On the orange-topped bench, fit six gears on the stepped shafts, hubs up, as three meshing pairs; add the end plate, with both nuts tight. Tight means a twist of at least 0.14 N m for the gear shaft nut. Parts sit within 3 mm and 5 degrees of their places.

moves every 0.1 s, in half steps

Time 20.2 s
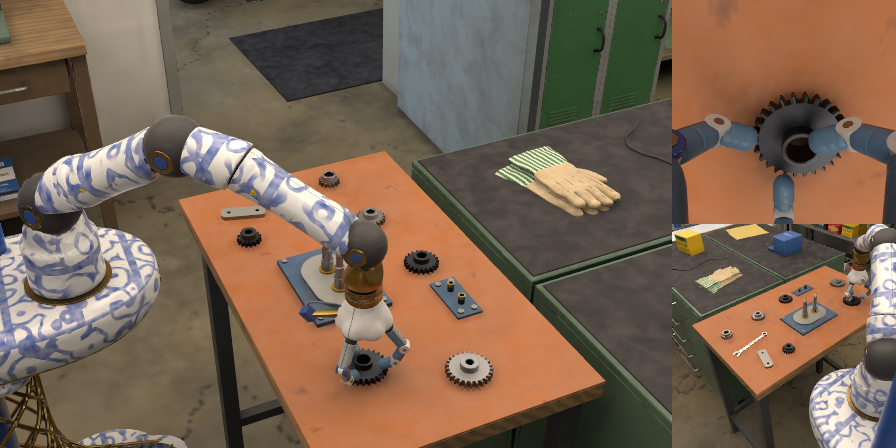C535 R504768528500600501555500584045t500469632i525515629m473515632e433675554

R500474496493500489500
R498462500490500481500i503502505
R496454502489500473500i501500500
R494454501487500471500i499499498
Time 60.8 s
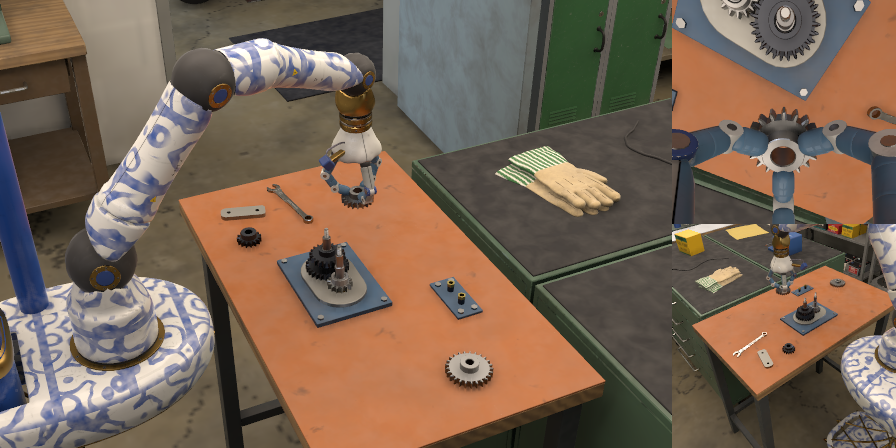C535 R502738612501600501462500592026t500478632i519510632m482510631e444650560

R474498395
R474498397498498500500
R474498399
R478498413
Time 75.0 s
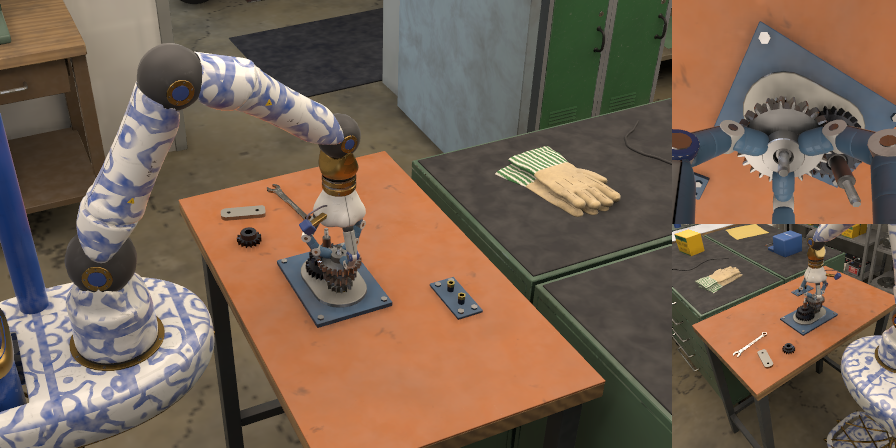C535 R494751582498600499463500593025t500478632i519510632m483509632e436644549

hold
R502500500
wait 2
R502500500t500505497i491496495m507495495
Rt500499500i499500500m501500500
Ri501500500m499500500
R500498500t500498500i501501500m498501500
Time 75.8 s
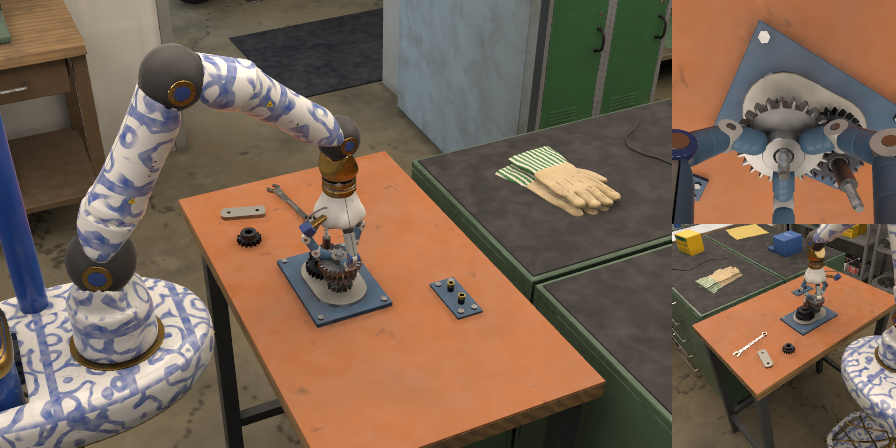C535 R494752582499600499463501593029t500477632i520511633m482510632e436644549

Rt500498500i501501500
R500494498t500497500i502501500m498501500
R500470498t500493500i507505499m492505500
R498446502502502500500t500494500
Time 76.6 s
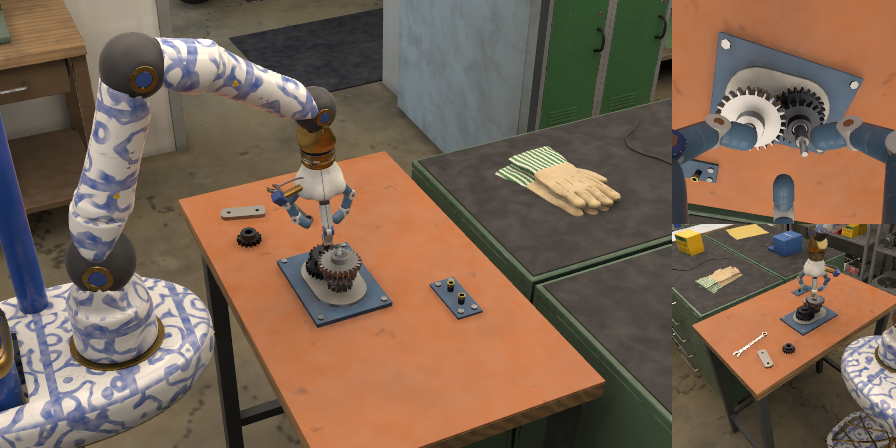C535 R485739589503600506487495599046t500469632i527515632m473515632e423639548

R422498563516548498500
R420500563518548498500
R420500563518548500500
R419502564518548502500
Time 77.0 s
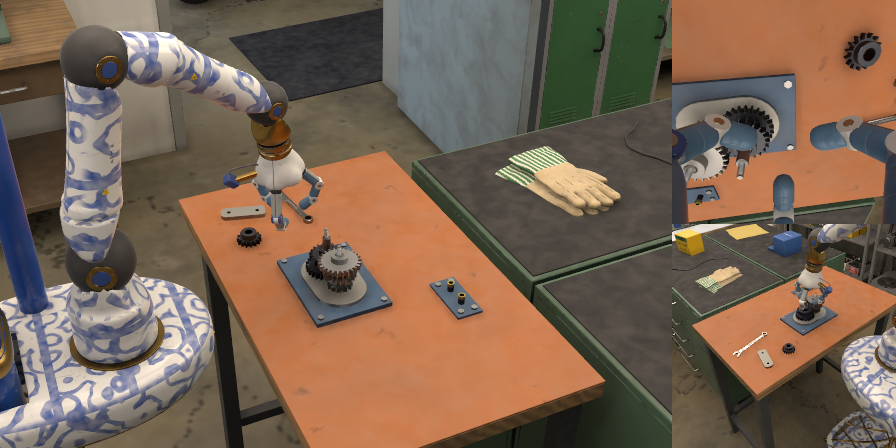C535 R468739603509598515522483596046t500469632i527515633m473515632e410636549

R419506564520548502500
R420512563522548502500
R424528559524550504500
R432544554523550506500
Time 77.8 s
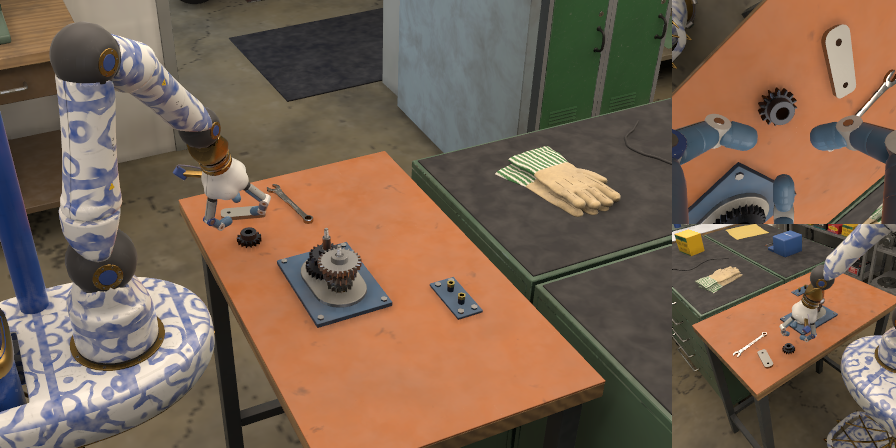C535 R445752621519593531570465562046t500469632i527515633m473515632e405636551

hold
R500500500
R500502502500500502500
R503510506493500505500
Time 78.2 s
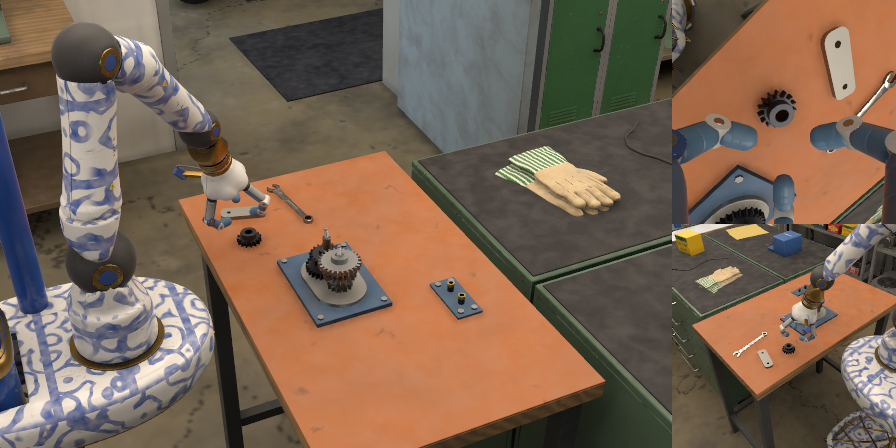C535 R445752621518593531571466562046t500469632i527515633m473515632e406636551

R509520513485500509500
R514530517479500512500
R514534519474500516500
R513536515474500516500e582532548
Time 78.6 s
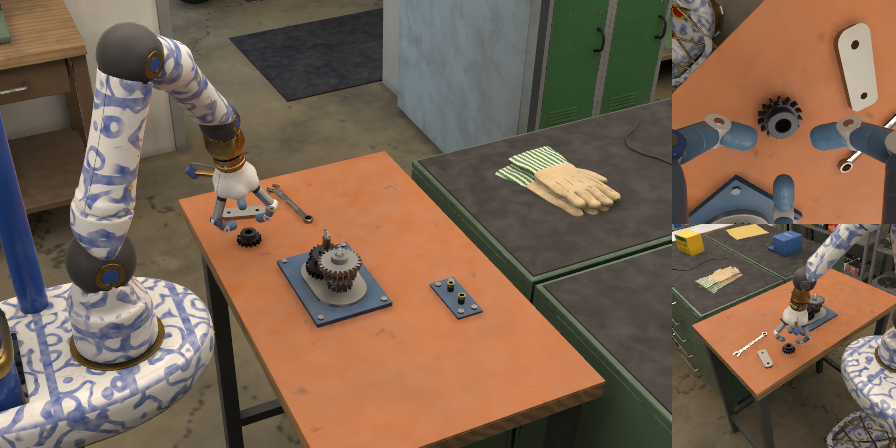C535 R448759625508598515573484567046t500469632i527515633m473515632e419639559

R509538513475500514500
R505536507479500512500
R502534504483500510500
R500528500489500505500
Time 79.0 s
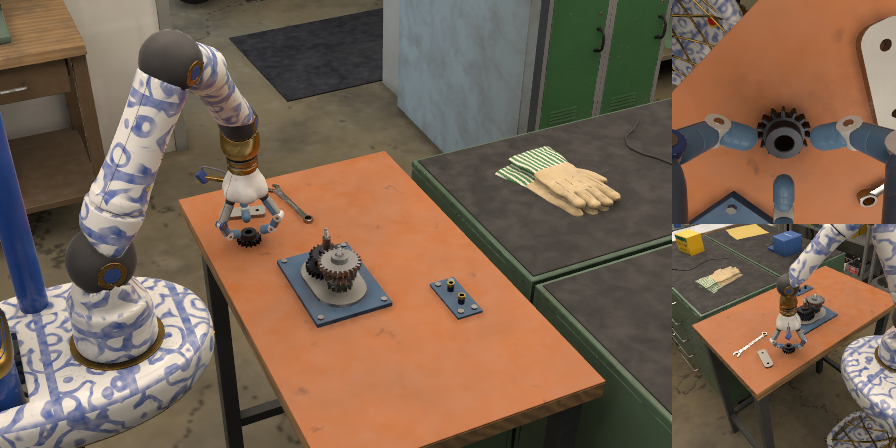C535 R448766626500600501573500568046t500469632i527515633m473515632e432646568

R500524500496500502500
R498512500
hold
hold
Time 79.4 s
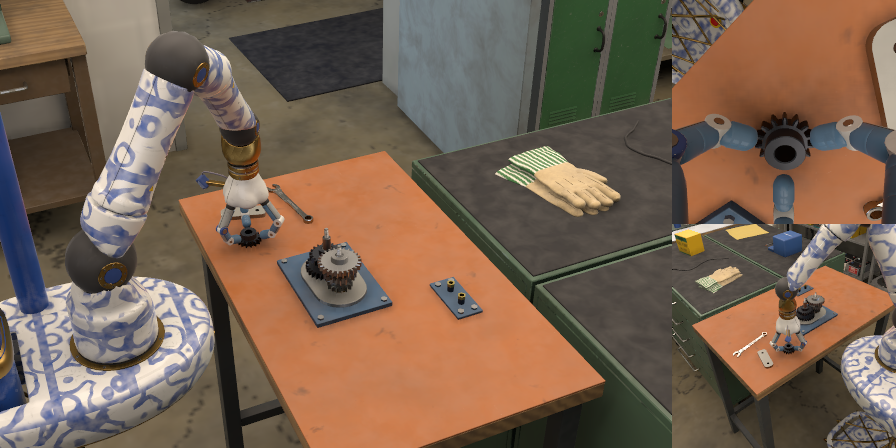C535 R448769625500600500573500568046t500469632i527515633m473515632e434648570

R500500500
hold
Rt500504500i496498500m504498500
R500502500
Ri496498500
Rt500505500i496498500m504498500
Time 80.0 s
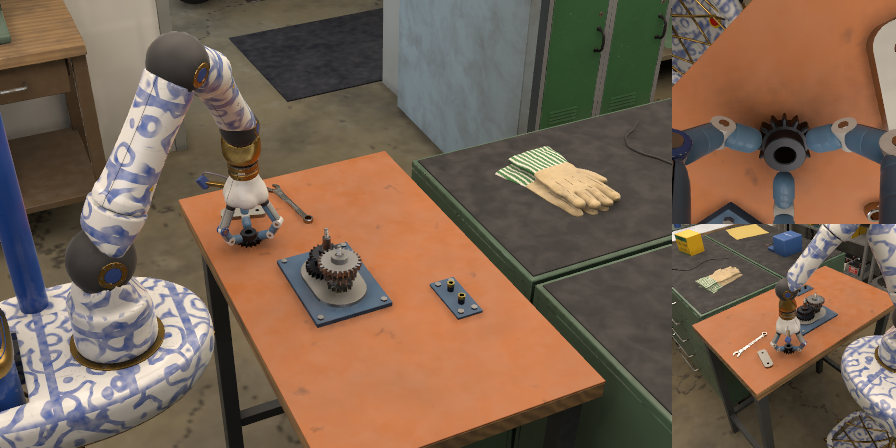C535 R448769626500600500573500568038t500472632i523513632m477513632e434648570

Ri496498500
Rt500504500i496498500m504498500
Rt500503500i496498500m504498500
Rt500500501i501500500m504498501
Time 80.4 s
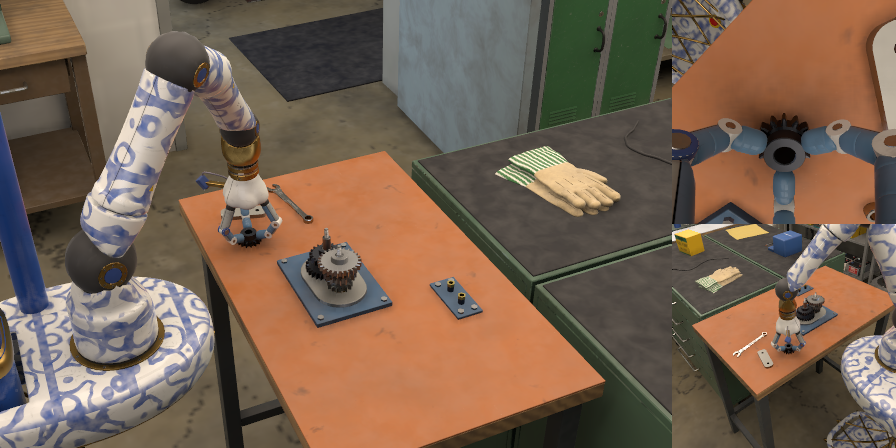C535 R448769626500600500573500568030t500477633i520512633m481511632e434648570

Rt500498500i501500500m504498501
Rt500501499i497498498m502499499
Rt500504497i492496496m505497496
R498500500
Rt500504498
Rt500504498i493496496m506497496
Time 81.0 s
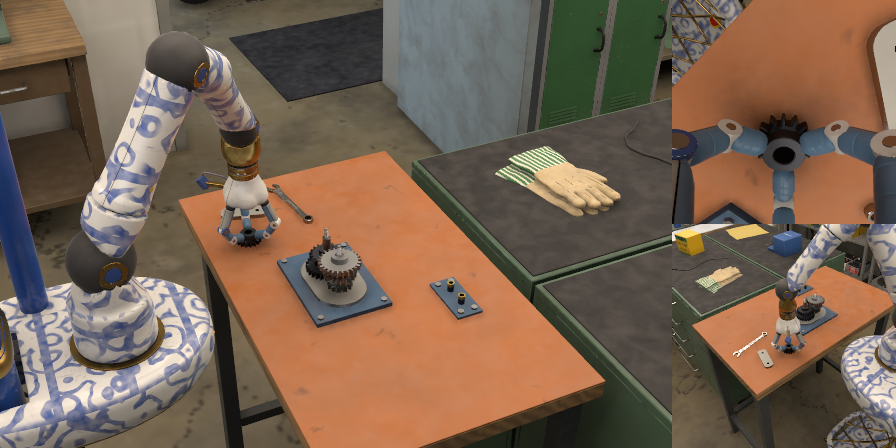C535 R448769626500600500573500568027t500477632i519511632m483510632e434648570

Rt500505498i492495496m507497496
hold
Ri492495495
hold
R500488500
R500472500
R500446498500498500500
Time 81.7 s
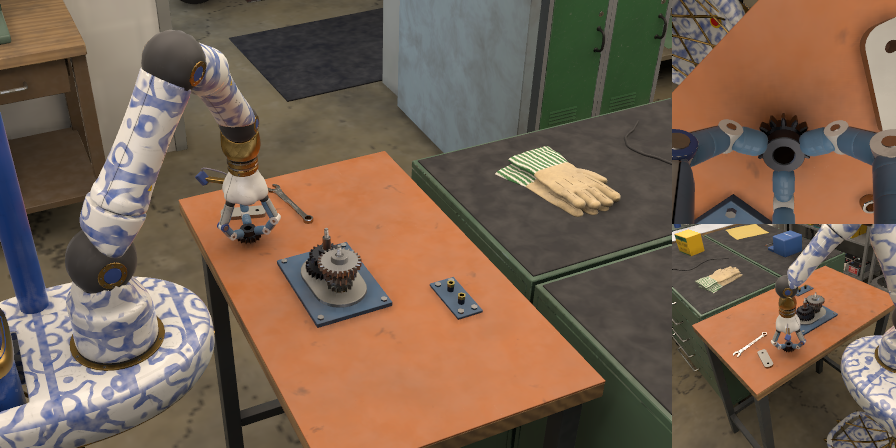C535 R448766625500600500573500568027t500477632i519511632m483510632e433647569

R500422498500496500500
R502406496500494500500t500506497i491494495m508496496
R507400493500492500500t500507496i490494494m509496495
R524408482500490500500t500508496i488493493m510495494
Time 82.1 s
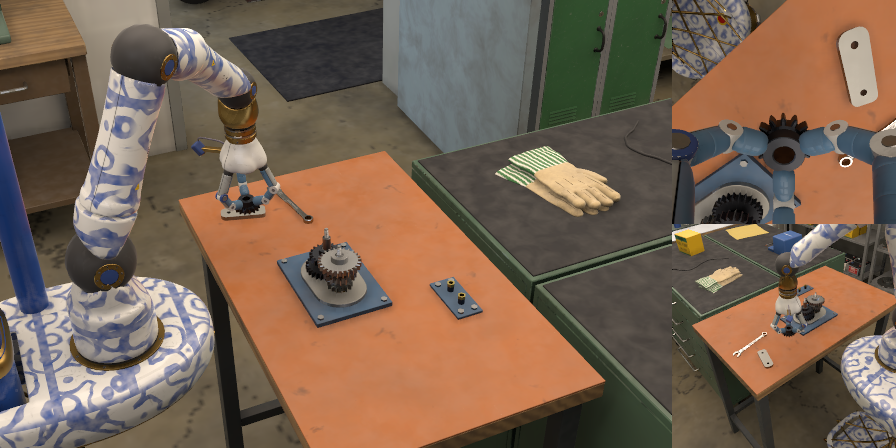C535 R449746624500600501570499572026t500478632i519511632m483510632e424641561

R548428464498490500500
R569454450498490502500
R580480441498490502500
R582494438498492500500
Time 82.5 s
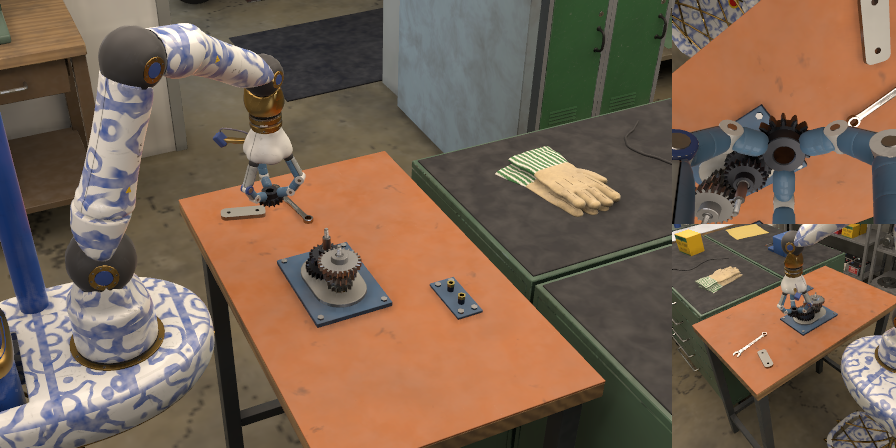C535 R464738614499600500564500576026t500478632i519511632m483510632e421639555

R583498436498492498500
R582498438500492498500
R582500438500494500500
R576500443498494500500
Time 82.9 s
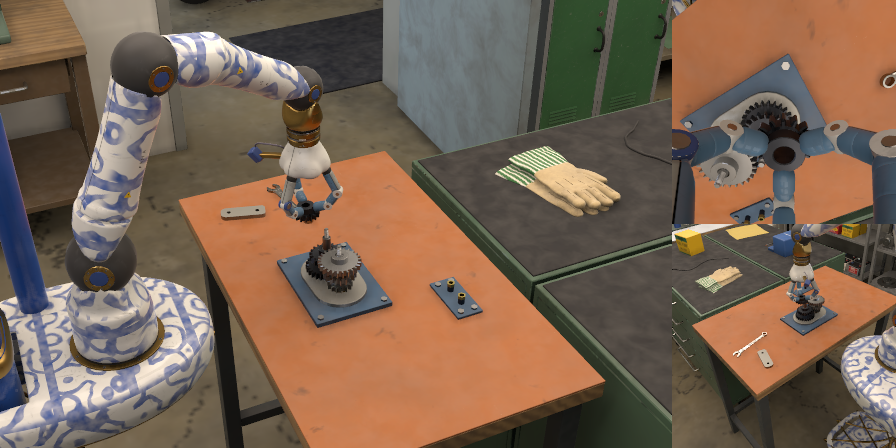C535 R481738601499600500560500580026t500478632i519511632m483510632e426640551

R563500454498494498500
R541498468e521508486
R517498486e511504489
R504498496500500500500e502502496
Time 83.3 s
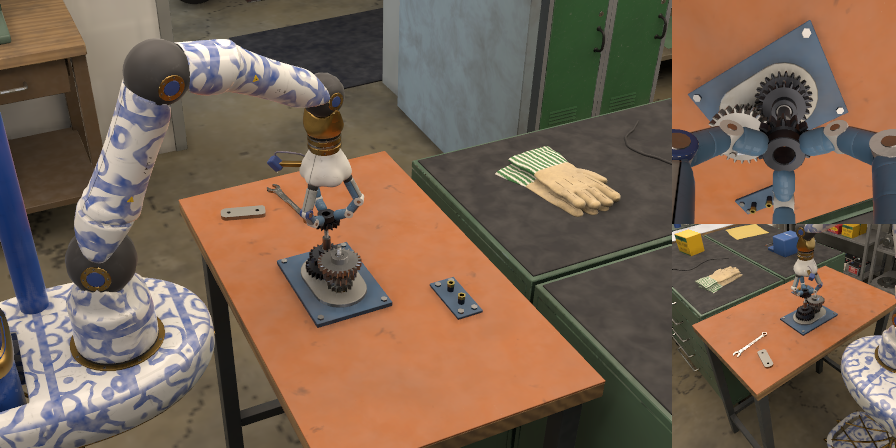C535 R489738595500600500559500581026t500478632i519511632m483510632e431642549

hold
hold
R500512500500502502500
R500524500502504504500
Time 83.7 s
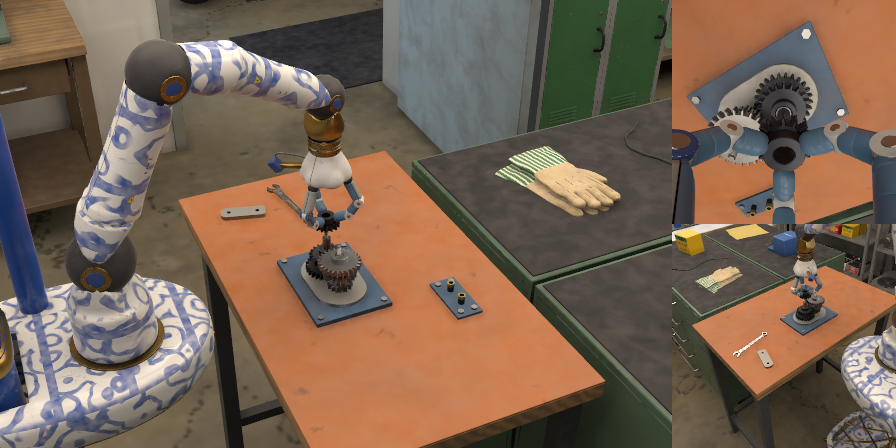C535 R488740595499600500559501581026t500478632i519511632m483510632e432642549

R500530500
R500526500i488493492m509496495
R500516500
hold
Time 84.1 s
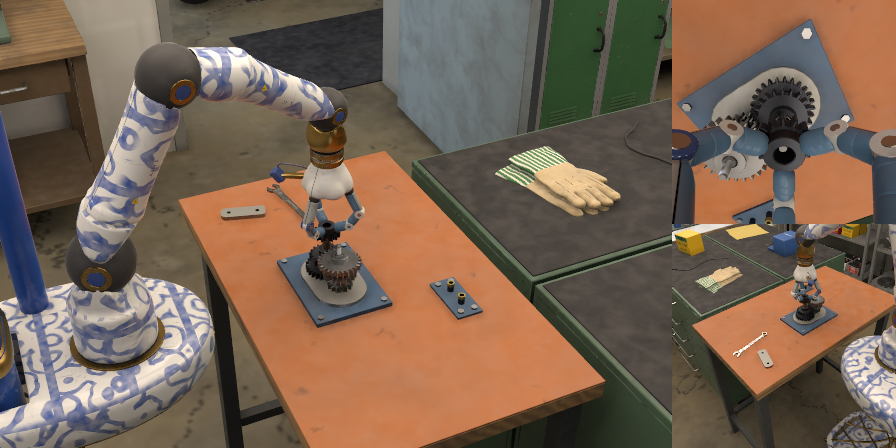C535 R489745595498600501560501580026t500478632i519511632m483510632e435643549

hold
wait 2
R500500500
R500504500
R500508500
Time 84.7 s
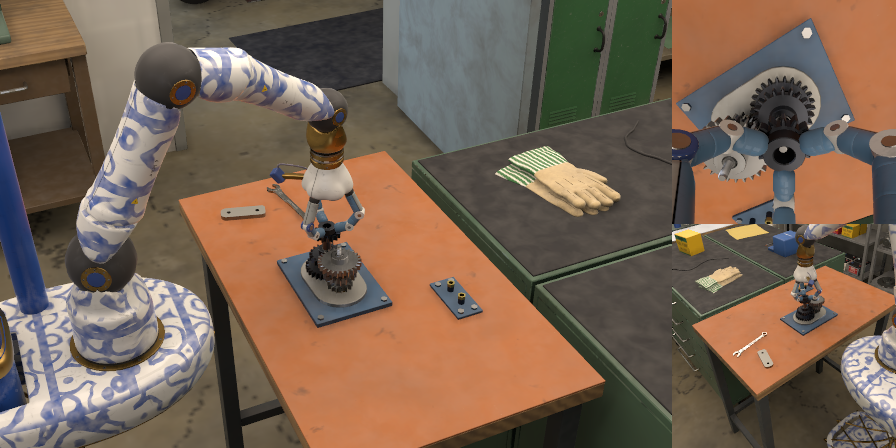C535 R489746595498600501560500580026t500478632i519511632m483510632e435644549

R500510500
R500510500
R500512500
R500510500
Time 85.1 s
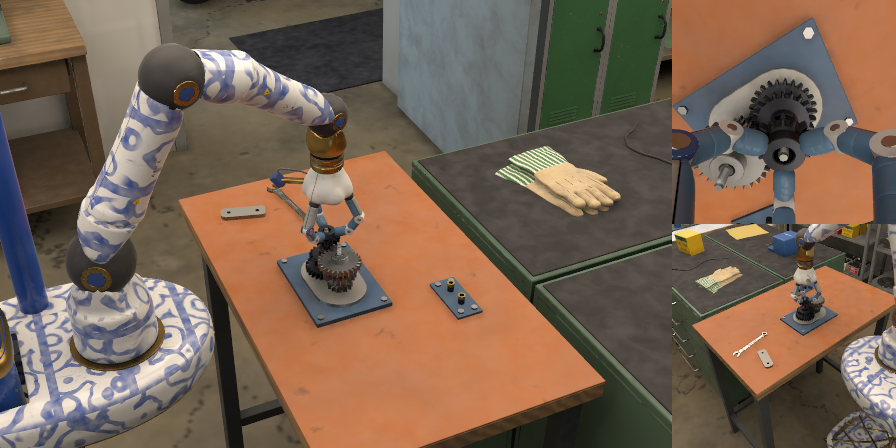C535 R488748595498600501560501580026t500478632i519511632m483510632e436644549

R500510500
R502510500
R502510500
R502510500
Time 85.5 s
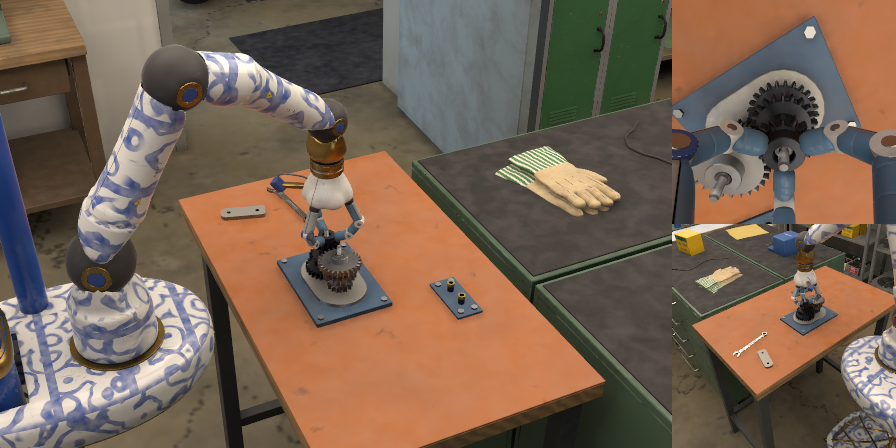C535 R488750595498600501560501580026t500478632i519511632m483510632e437645550

R502510500
R500510500
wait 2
Rt500506497i490495494m506497497
Rt500502499i496498498m502499499
R502500500t500499500i501500500m499500500
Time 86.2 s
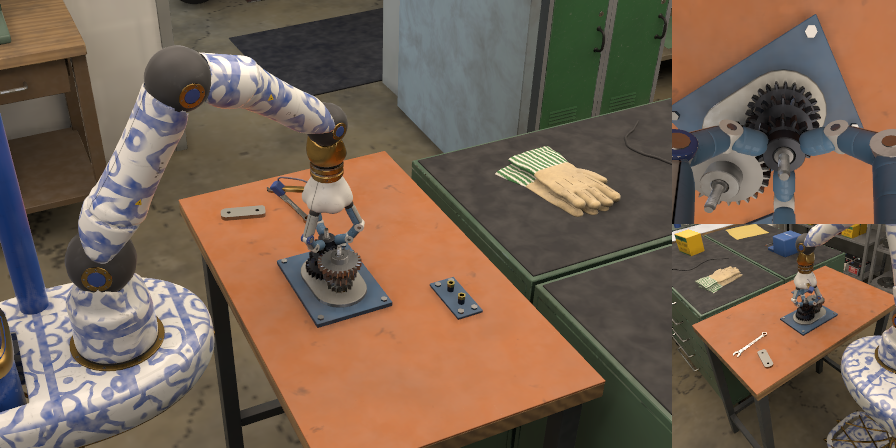C535 R488752595498600501560500580027t500477632i520511632m483510632e438645550

Rt500499500m499501500
Rt500498500i501501500m498501500
R500496500t500498500i501501500
R500468500t500494500i504503499m494504500
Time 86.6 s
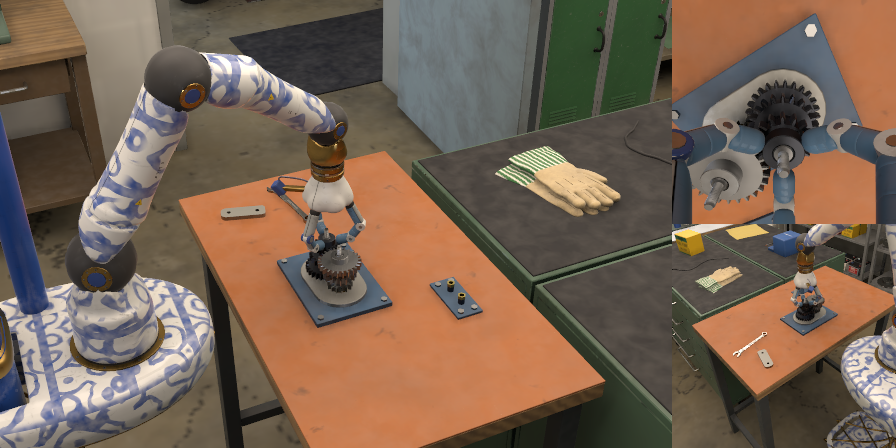C535 R489751595498600501560501580032t500474632i522512633m481511632e438645550

R496442504t500490503i509506503m489506503
R476438522506504497500t500490506i510506506m488507506
R456452542513510495500i507504505
R438474560515512495500
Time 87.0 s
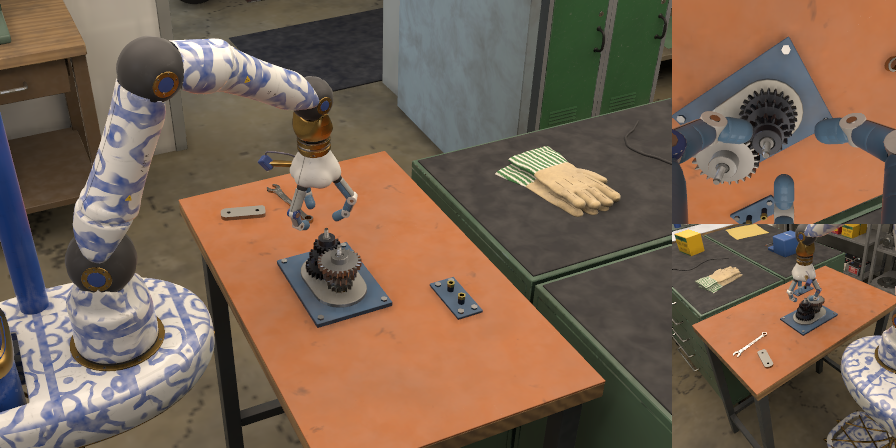C535 R482740602501600507563494577056t500464638i531518638m469518637e429641549

R429492569515510495500
R424500575515510495500
R422498577517510496500
R420498577517510496500
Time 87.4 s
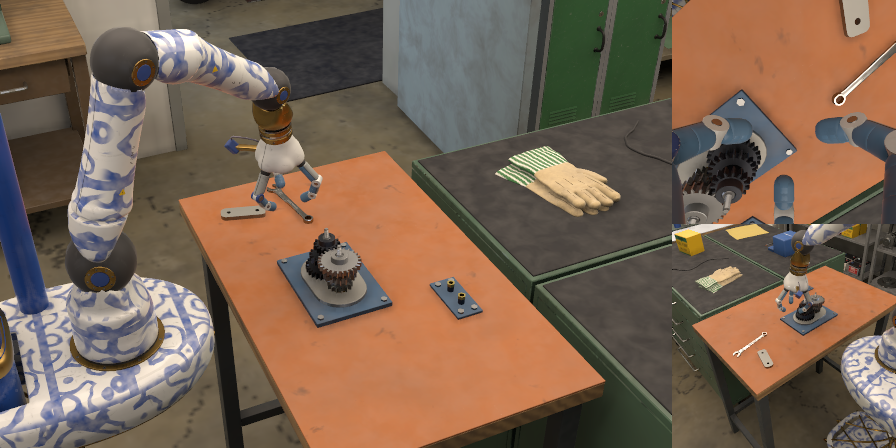C535 R467739618506598517569484571057t500464638i531518638m469518638e419638551

R420502577517510496500
R422508577518512496500
R424518575518512496500
R431536570518510496500
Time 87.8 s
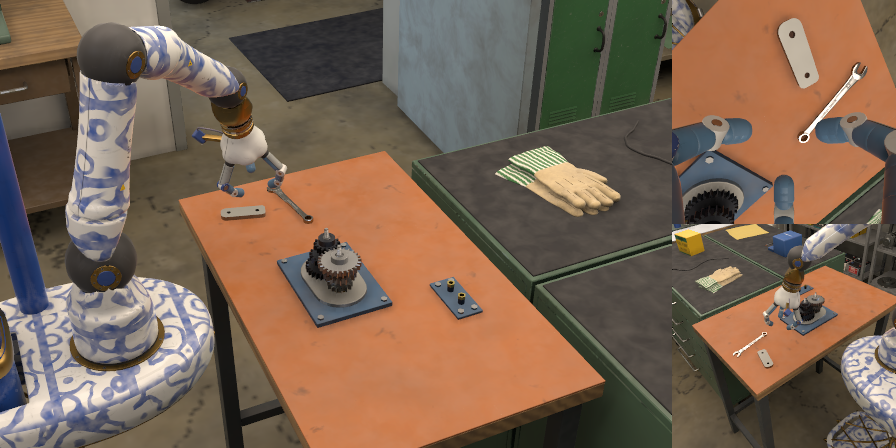C535 R451742634512596527574473562057t500463638i531518638m469518638e414638554

R437552564518510496500
R449560551518510498500
R460558536514508499500
R478536518508504499500
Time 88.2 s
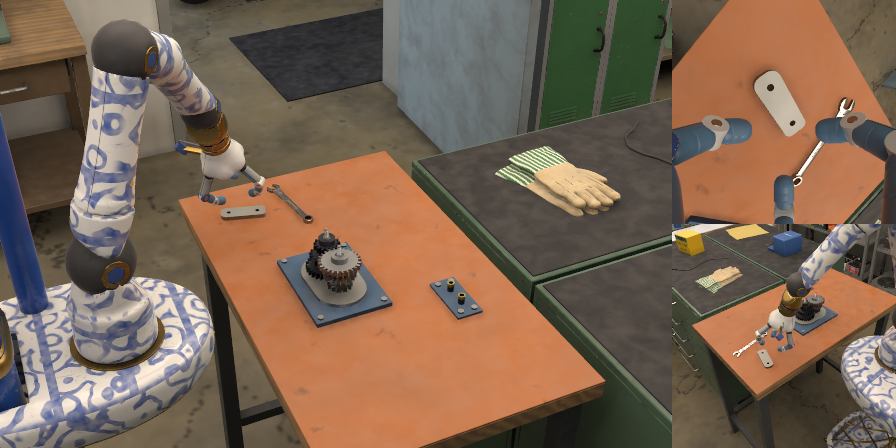C535 R441754644515592536577466554057t500463638i531518638m469518638e417640562

R493514507504500500500
R500502500502500500500
hold
hold
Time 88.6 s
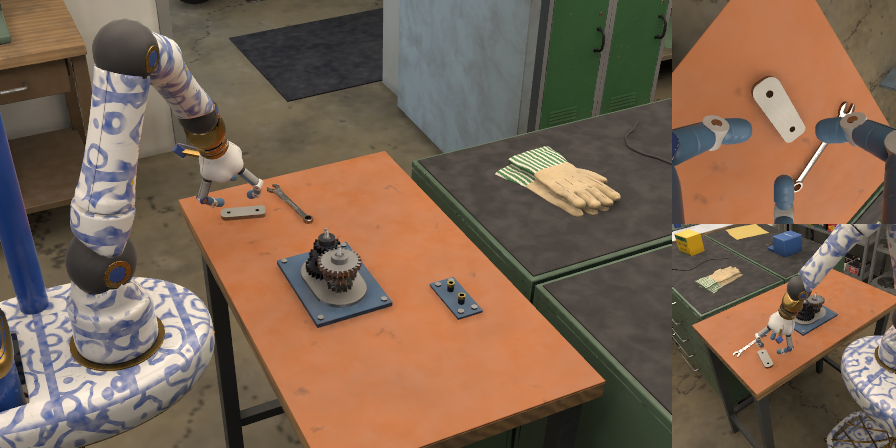C535 R440754644515592537577465554057t500463638i531518638m469518638e417640564

R504510504492500503500
R507520509483500508500
R511530515475500512500
R513532515471500511500
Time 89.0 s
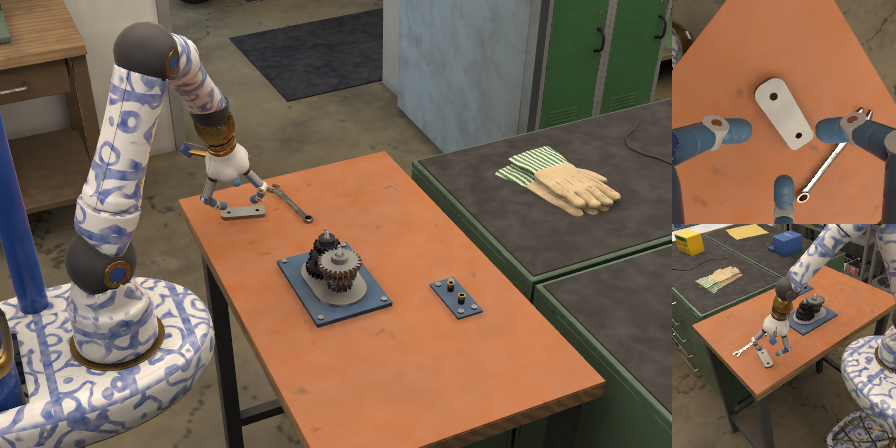C535 R442759646510597524579478557057t500463638i531518638m469518638e423643569

R513536515469500511500
R509536513471500511500
R505534509473500511500
R504530504479500510500
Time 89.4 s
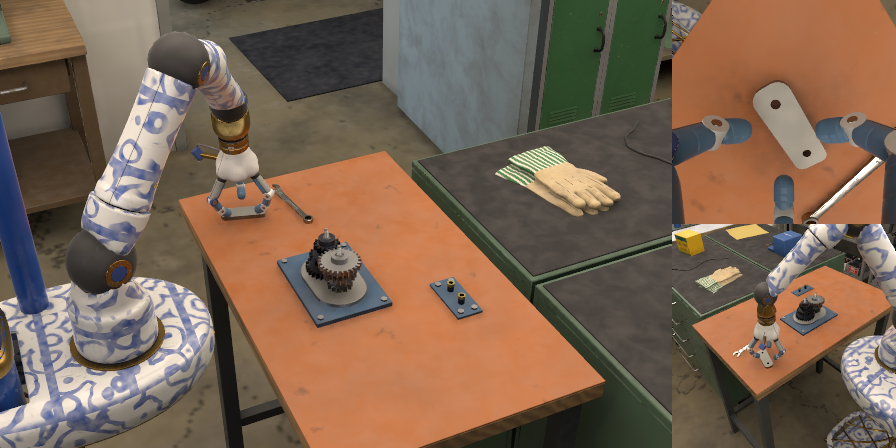C535 R443767647501600503580497560057t500463638i531518638m469518638e433652581

R502528500487500505500
R500526498
R498514500
hold
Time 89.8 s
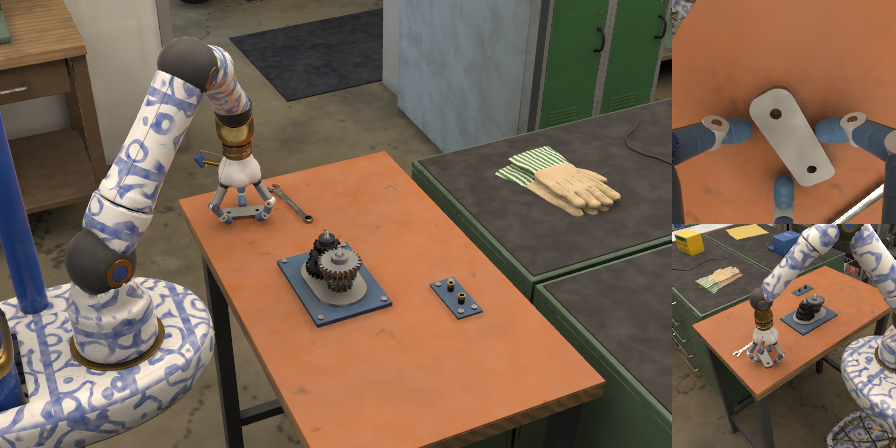C535 R443771647500600500580500560057t500463638i531518638m469518638e435656585

hold
R500500500
hold
Rt500504496i496498495m504498495
R500504500t500505495
R500506500t500504495i496498496m504498496
R500506500i500501500m504498499
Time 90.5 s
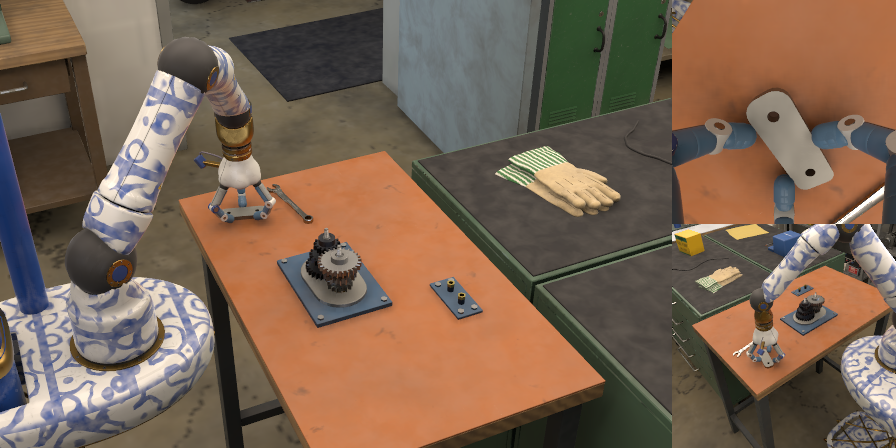C535 R443772648500600500580500560048t500468633i528516633m473516633e435657585

R500504498t500501499i501501501m504498499
R500506498t500501500m505497500
Rt500503500m505497499
R500504502t500503500m505497500
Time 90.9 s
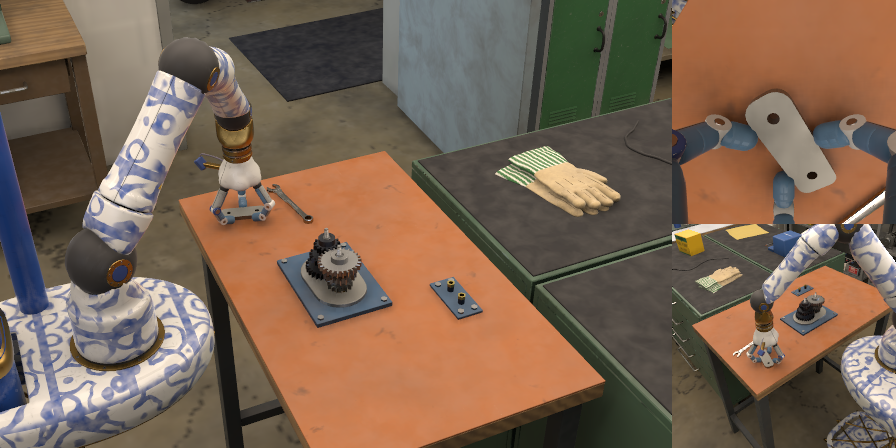C535 R443772647500600500580500560045t500470633i529517634m476513633e436657585

Rm500500499
Rt500503500m499501500
R500502500t500506500
hold
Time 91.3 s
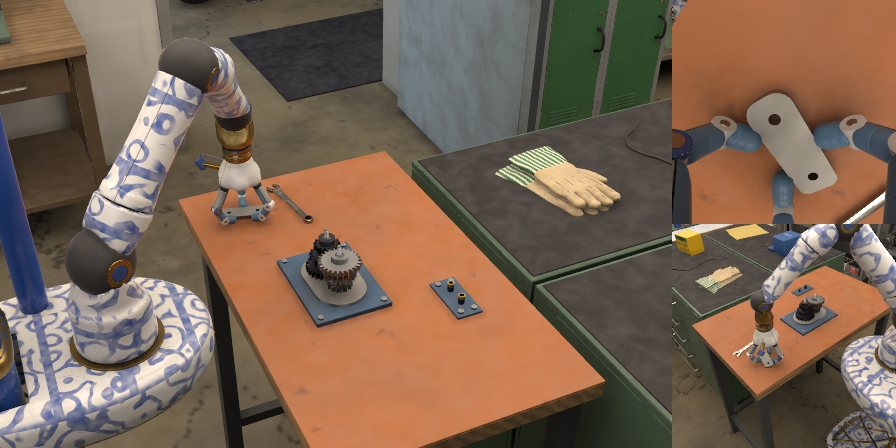C535 R443773647500600500580500560042t500474633i529517633m476513633e436657586

hold
Rt500500499i497497499m503499499
Rt500502498i494495498m506497498
Rt500503497i492495497m507497497
R500494500
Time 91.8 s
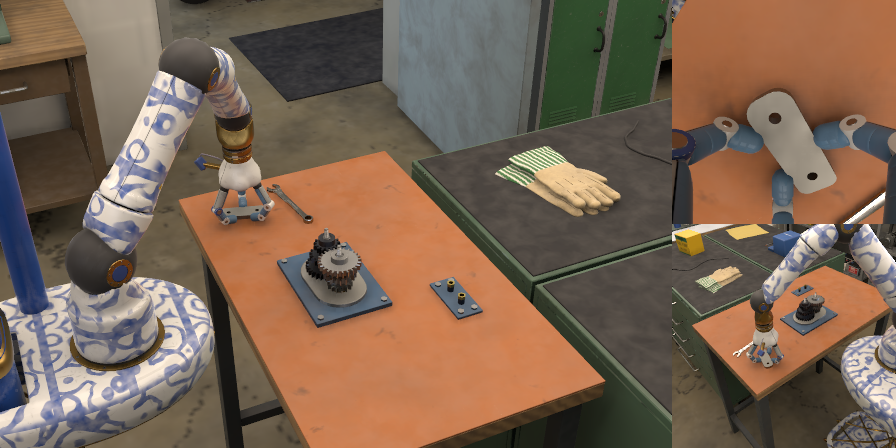C535 R443773648500600500580500560040t500474632i529517633m478511632e436657586

R500480500500498500500i493496497m505500498
R500458500500490500500t500503499
R500436498500476500500e499478468
R500416498500462500500
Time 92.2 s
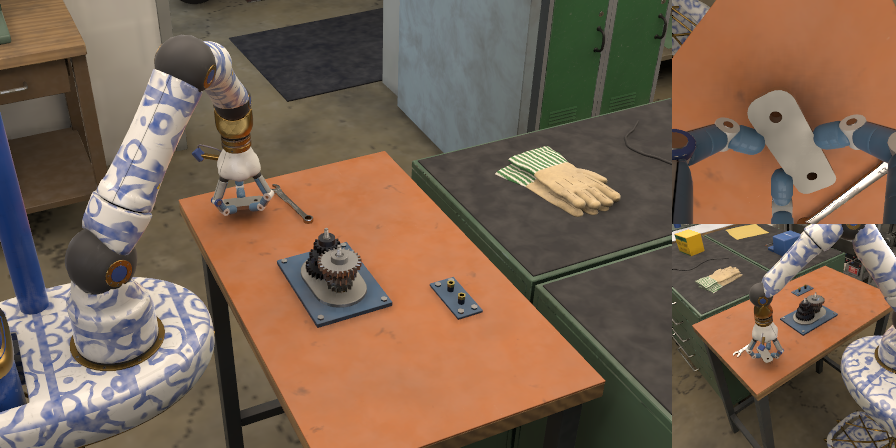C535 R443765648500600500574500567039t500475632i529517633m478511632e435654582

R504402496500452500500
R514402483498444500500
R534412465498436500500
R553436447498434500500
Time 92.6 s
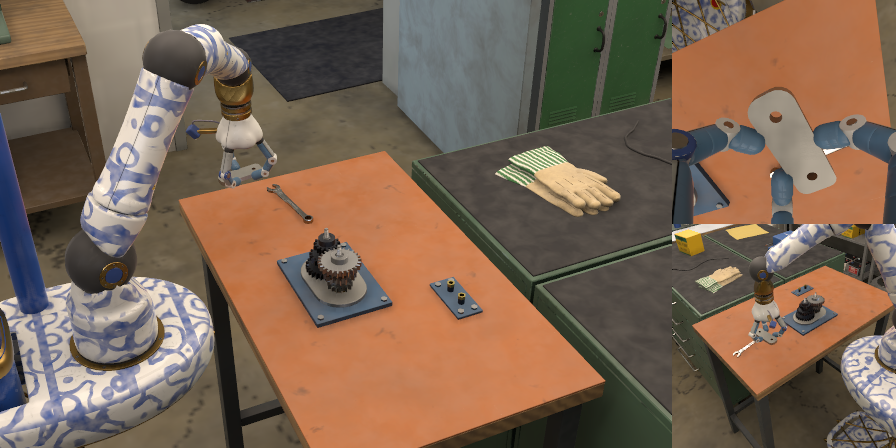C535 R447745644500600501542499591039t500475632i529517633m479511632e433648571

R567466432498438500500
R574488423498444500500
R576498421498448500500
R578500421498448500500
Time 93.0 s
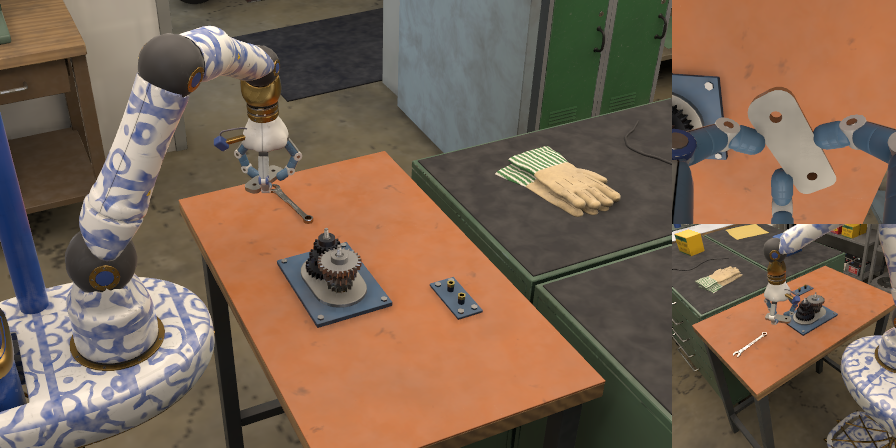C535 R462741629500600501501499600039t500475632i529517633m479511632e434645559

R576500421498448500500t500502499i493495497m505502498e521502452
R576500421498448500500
R576500421498448500500
R576500423498448500500
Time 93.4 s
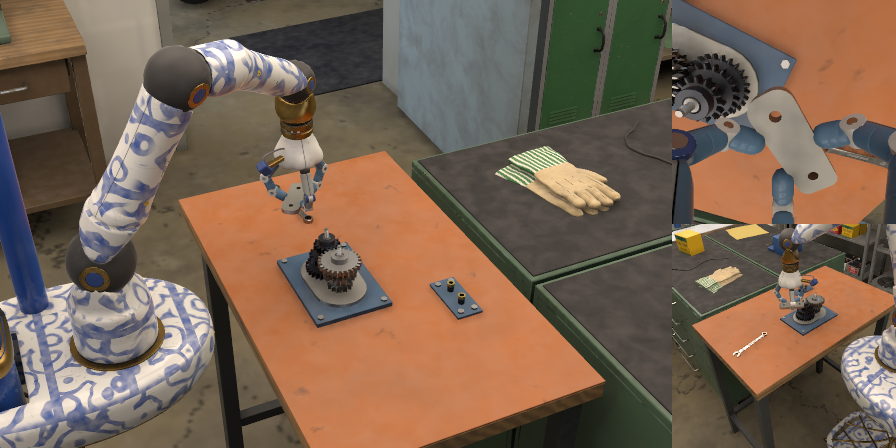C535 R478741612500600501464499593039t500475632i529516633m479511632e438645549

R576500423498448500500
R576500423498450498500
R572498425498452498500
R563500434498456500500
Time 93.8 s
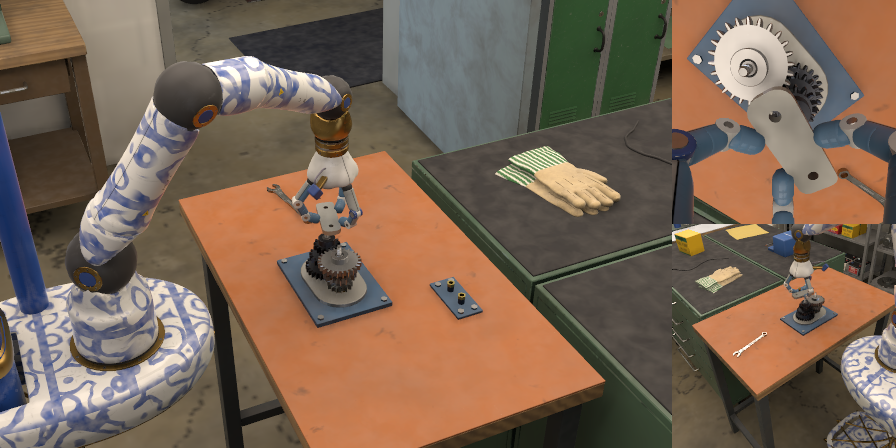C535 R493741596500600500432500574039t500475632i529516633m479511632e443648540

R551500447500464500500
R534500465500476498500
R514498483
hold
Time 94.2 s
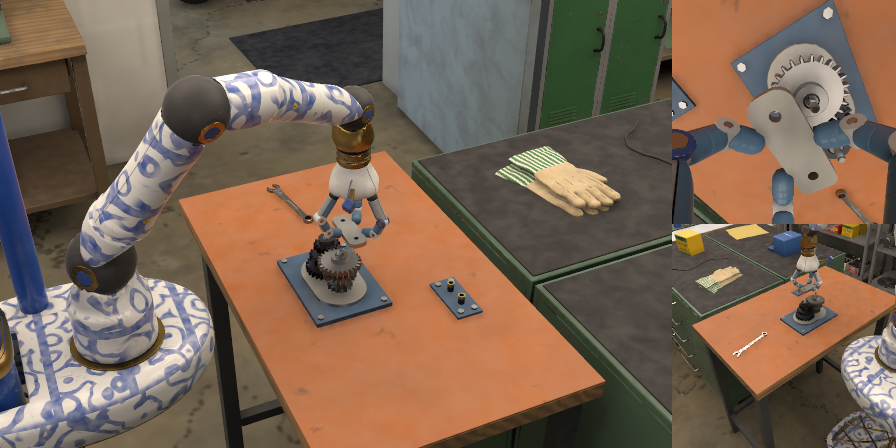C535 R501741588500600501420499560039t500475632i529516633m479511632e446650535

hold
hold
R481502506498500502500
R465506511
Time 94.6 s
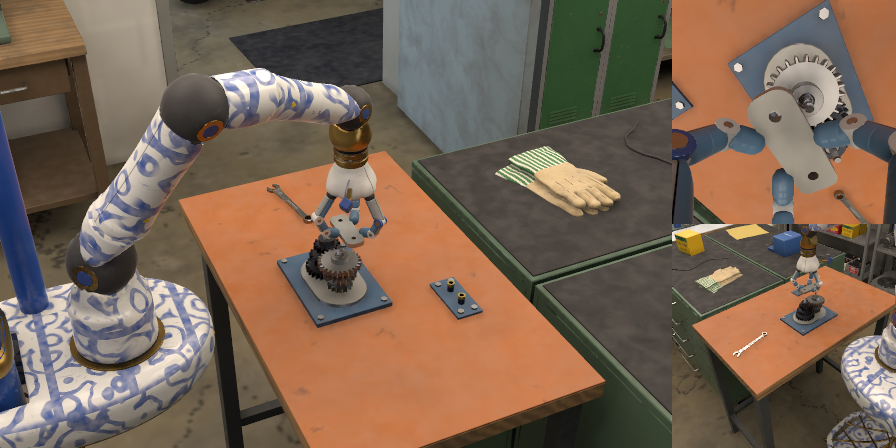C535 R499741589499600500420500560039t500475632i529516633m479511632e445649535

R461512510498500502500
R469514507498500502500e496498500
R483510504i492496496m504502499
hold
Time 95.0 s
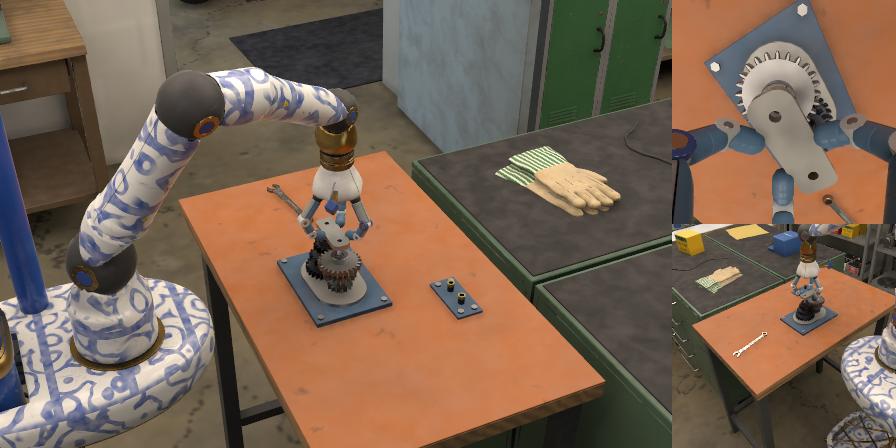C535 R493744590499600499420500560039t500475632i529516633m479511632e444648536

hold
hold
R500502500
R500506500
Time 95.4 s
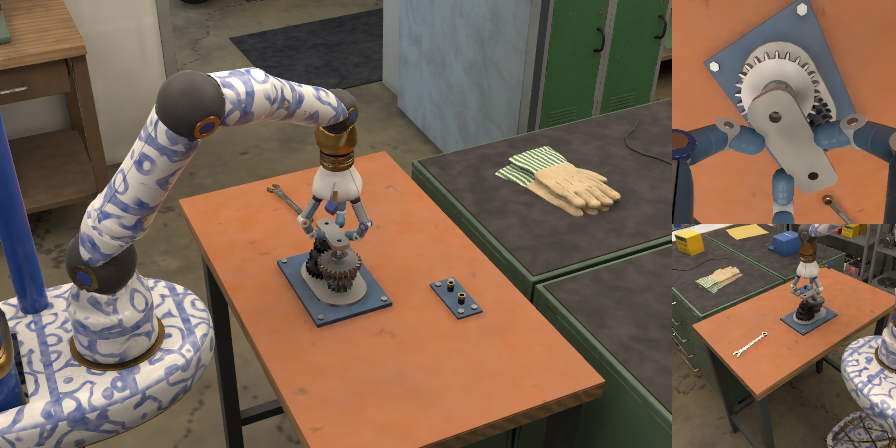C535 R493744590499600499420500560039t500475632i529516632m479511632e444648536

R500508500
R500510500
R500512500
R500512500
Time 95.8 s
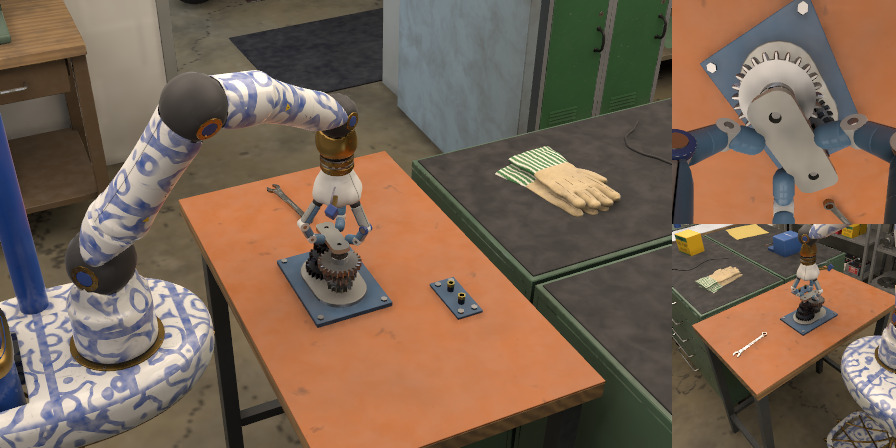C535 R493746590499600499420500560039t500476632i529516632m479512632e445649536

R500510500
R500510500500498500500
R500510500
R500510500
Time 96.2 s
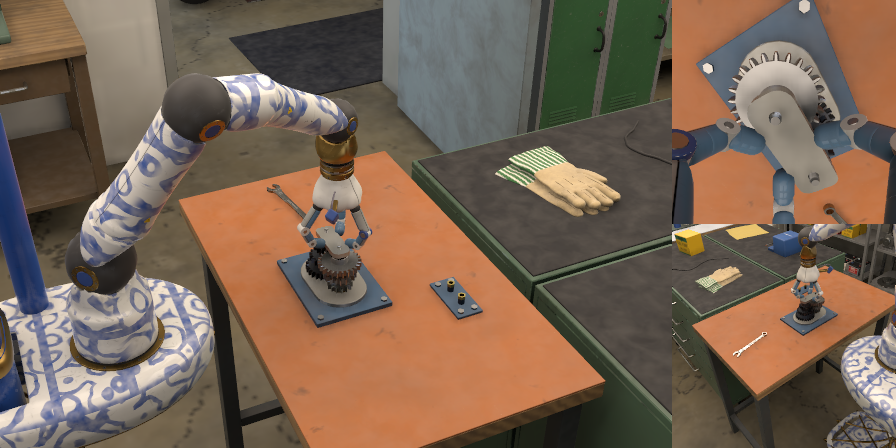C535 R493749590499600499419500559039t500476632i529517632m479512632e446650536

R500508500
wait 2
R500500500t500501500i494497498m503501499
Ri498499500m501500500
R500498500t500499500i500500501m499500500
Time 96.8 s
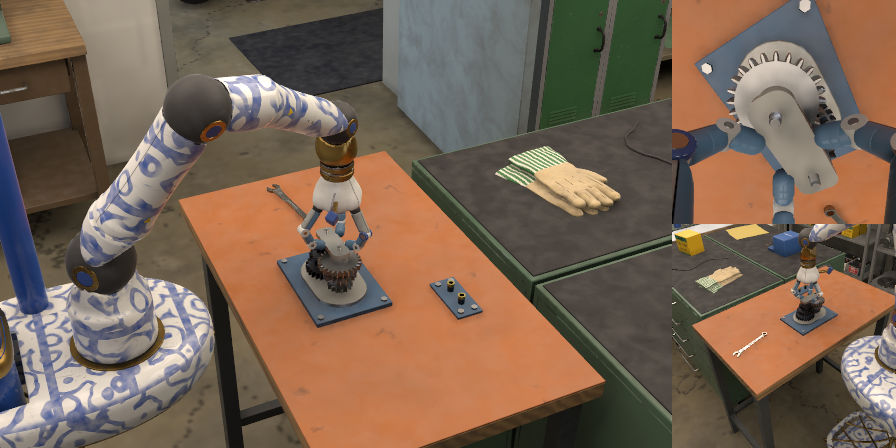C535 R493749590499600499419500559039t500476632i530517632m479512632e446650536

Rt500498500i501500502m499501500
Rt500497500i501501503m498502500
R500494500t500497500i502501503m498502500
R500470500500502500500t500496500i503502505m496503500
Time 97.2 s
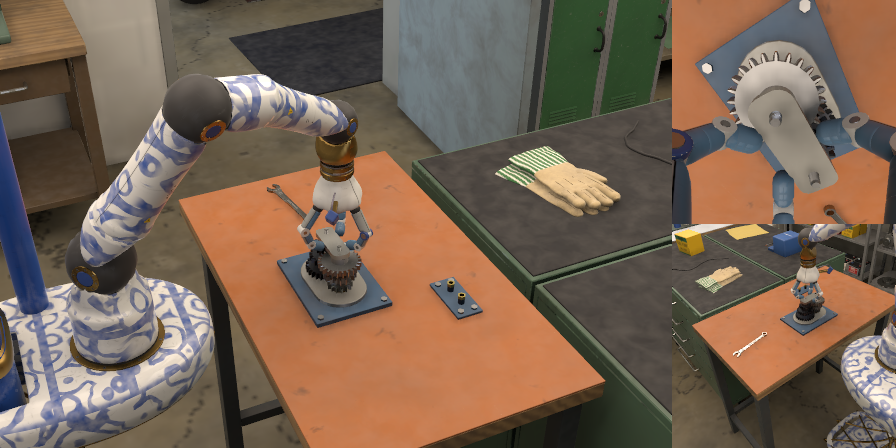C535 R493749590499600499419500559044t500473632i532518635m477513632e446650536

R504448498500504496500t500497501i502501503m496502500
R531452487503512488500t500497502i499499500m496503502
R563470476506522482500t500497502i496498497m497502502
R585486468508526481500i495498496
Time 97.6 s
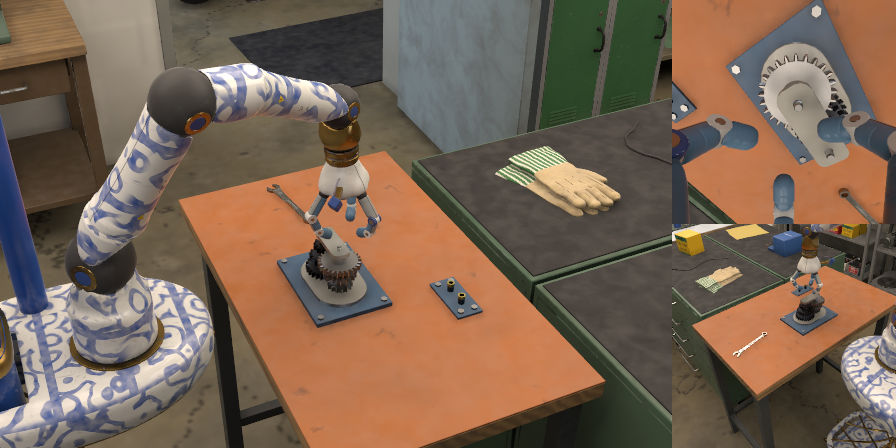C535 R500740588506600501425504566050t500469634i532518637m473516633e441647535

R594496465508524479500
R594500465508524479500
R594504465508524477500
R592514465510524477500
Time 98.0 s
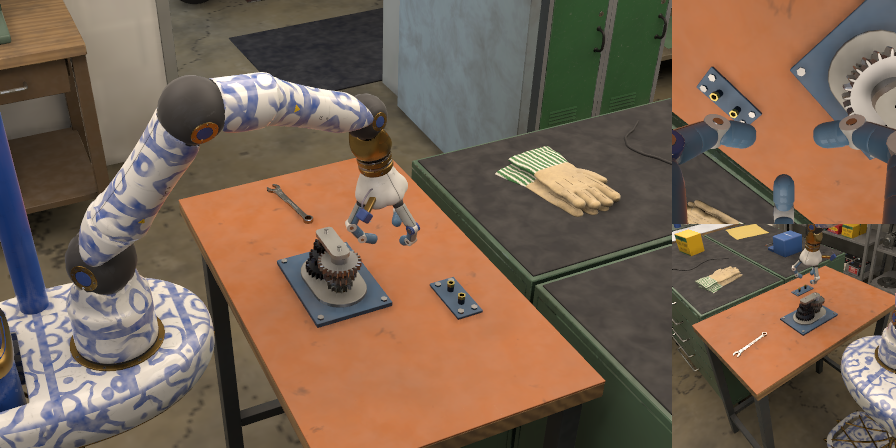C535 R520740581521598504439510579050t500467634i529517634m472516634e445650534

R590526467512526477500
R583544468514526475500
R573556473514524475500
R556560479512522479500
